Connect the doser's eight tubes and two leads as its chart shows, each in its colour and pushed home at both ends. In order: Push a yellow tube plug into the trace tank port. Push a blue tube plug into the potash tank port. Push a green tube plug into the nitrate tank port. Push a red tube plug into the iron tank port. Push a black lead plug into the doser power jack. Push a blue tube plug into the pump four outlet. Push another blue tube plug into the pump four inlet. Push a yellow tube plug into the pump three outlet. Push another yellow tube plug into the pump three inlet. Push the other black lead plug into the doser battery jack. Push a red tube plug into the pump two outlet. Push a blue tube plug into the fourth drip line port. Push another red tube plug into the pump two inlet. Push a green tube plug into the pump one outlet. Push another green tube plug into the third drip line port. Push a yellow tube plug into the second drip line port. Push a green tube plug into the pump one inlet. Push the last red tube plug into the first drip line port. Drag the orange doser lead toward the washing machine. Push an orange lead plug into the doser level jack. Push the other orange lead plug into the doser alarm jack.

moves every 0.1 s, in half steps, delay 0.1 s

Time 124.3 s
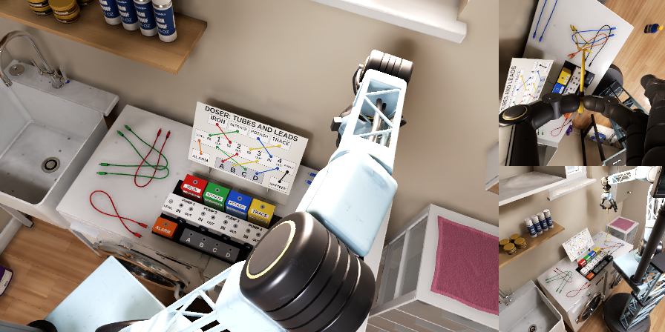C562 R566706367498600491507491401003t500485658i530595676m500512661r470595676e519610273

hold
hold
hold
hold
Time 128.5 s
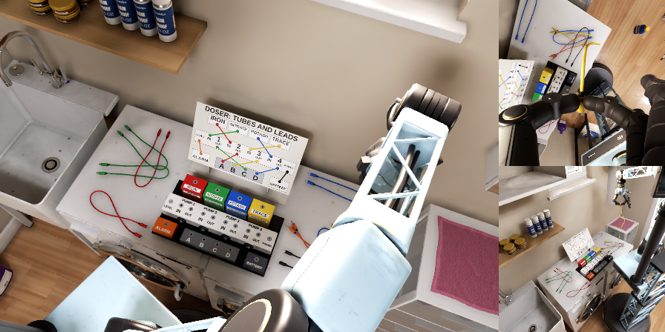C562 R573694336498599490507490401003t500485658i530595676m500512661r470595676e509603250

hold
hold
hold
hold
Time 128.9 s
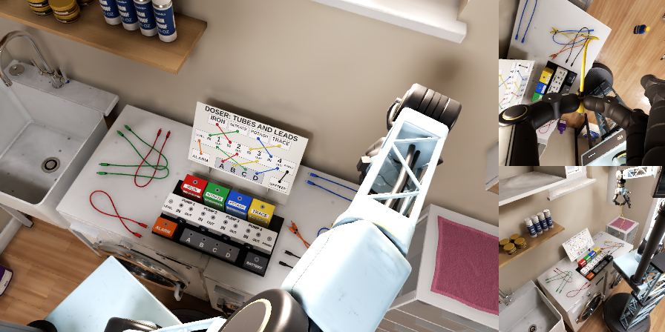C562 R573694336498599490507490401003t500485658i530595676m500512661r470595676e509603250

hold
hold
hold
hold
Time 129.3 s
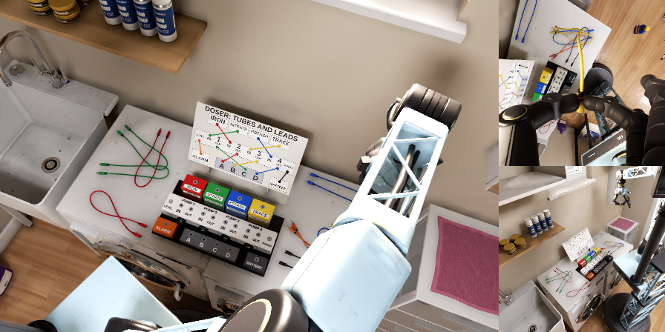C562 R573694336498599490507490401003t500485658i530595676m500512661r470595676e509603250

hold
hold
hold
hold
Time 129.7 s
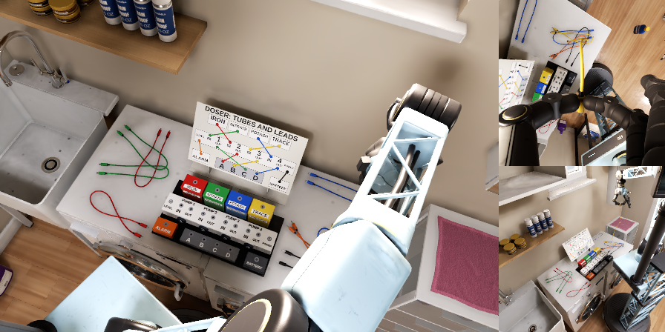C562 R573694336498599490507490401003t500485658i530595676m500512661r470595676e509603250

hold
hold
hold
hold
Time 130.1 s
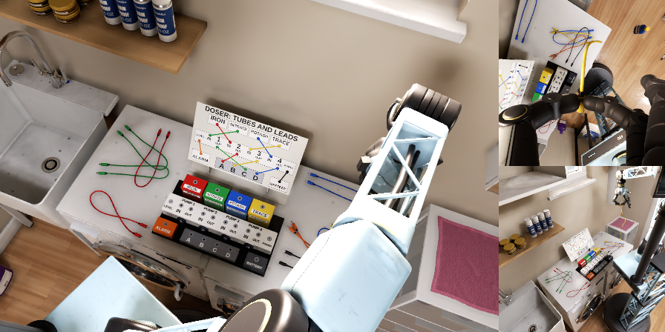C562 R573694336498599490507490401003t500485658i530595676m500512661r470595676e509603250

hold
hold
R501500503
R507506513
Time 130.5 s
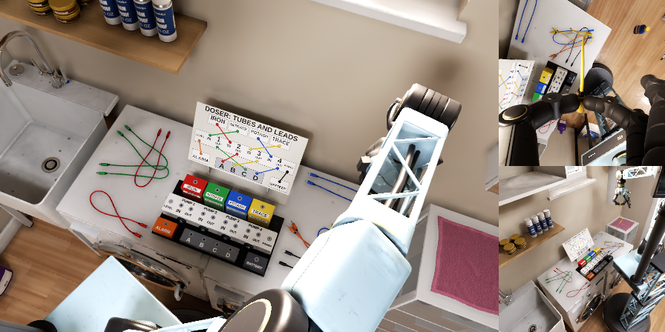C562 R573694336498599490507490401003t500485658i530595676m500512661r470595676e509603250

R513512526
R522520539
R527524550
R529528555
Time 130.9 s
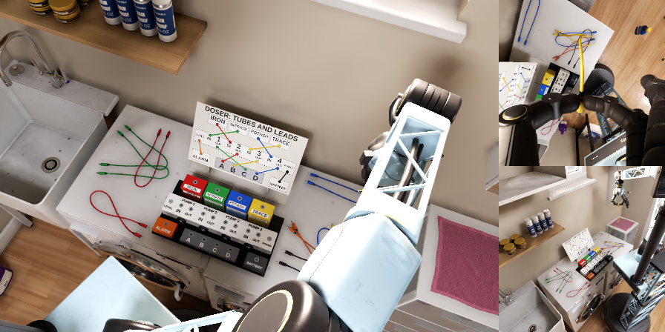C562 R576697342498599490507490401003t500485658i530595676m500512661r470595676e515606253

R531528556
R531528556
R530528558
R531528559
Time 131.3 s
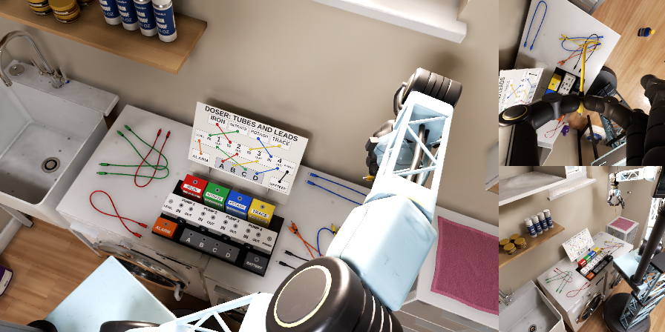C562 R583702354497599490507490401003t500485658i530595676m500512661r470595676e526614261

R531528559
R530528558
R531528556501498498500
R530528558
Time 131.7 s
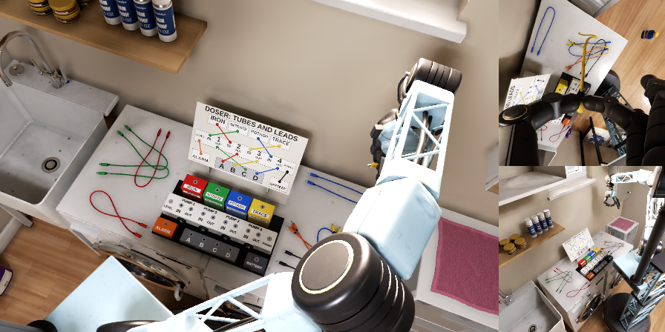C562 R589708366497599490507490401003t500485658i530595676m500512661r470595676e535623271

R532532557
R532542557
R529558555
R522590539
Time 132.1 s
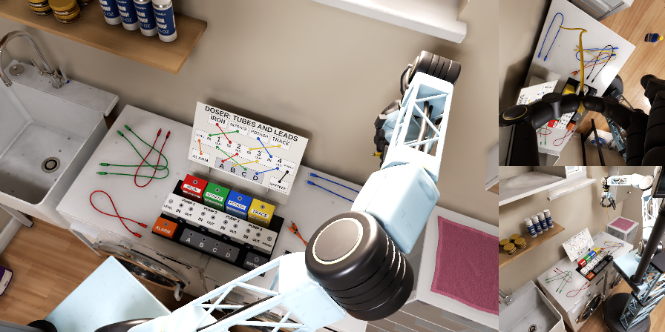C562 R596716378497599490508490401003t500485658i530595676m500512661r470595676e542633283

R511616522500500496500
R494624506502494480500
R482620499504490463500
R459600496507486454500
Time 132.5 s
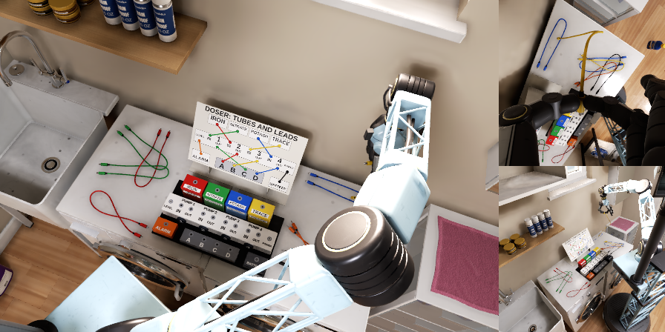C562 R598740383506599490510490401003t500485658i530595676m500512661r470595676e547642289

R437582497507486454500
R426570498508486456500
R421562497509488459500
R422554496509488464500
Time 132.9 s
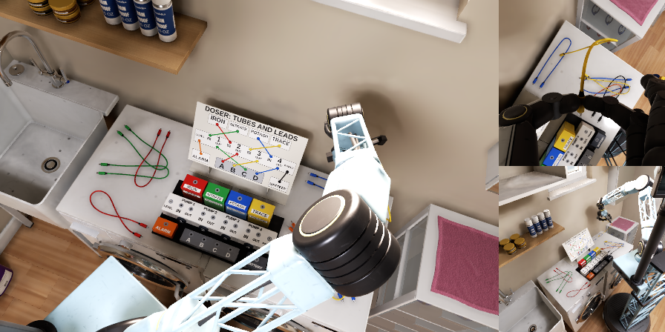C562 R587757383537593497516491402003t500485658i530595676m500512661r470595676e538632291

R425548495508488465500
R427548496508488465500
R427550496510490466500
R429550497509490468500
